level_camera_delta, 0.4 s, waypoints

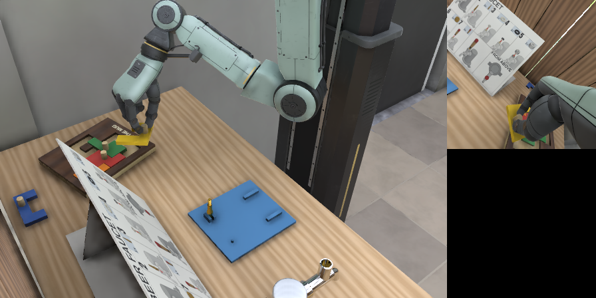R -191 651 856, 0 100 0, -70 0 -71, 2, tips 20 40 148, 21 69 150, 8 54 76, -14 51 67. Base. Camera 1554, 0 65 76, 100 -1 0

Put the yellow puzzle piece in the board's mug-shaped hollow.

R461506507500551500498t501508498i501491498m500500500r500500500 B500500500
